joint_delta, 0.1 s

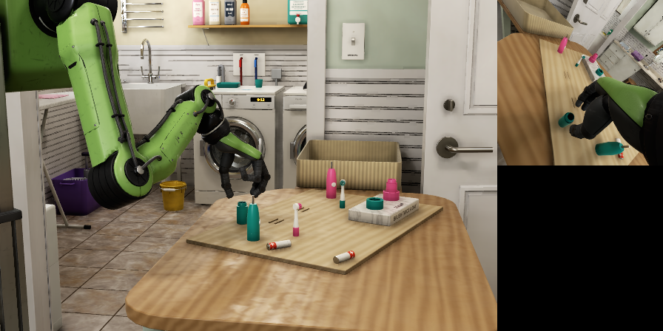R joints -12 25 134 -92 43, 383 -281 944, 0 0 -100, 86 -52 0, 39, tips 15 19 124, 24 74 125, 7 74 125, -10 41 66. Torso joints 796. Base. Camera -711 -1299 1292, 72 66 -19, 67 -74 -1

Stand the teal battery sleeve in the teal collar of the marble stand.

R486496484539492499t500501500i500499500m500499500r500500500 B500500500
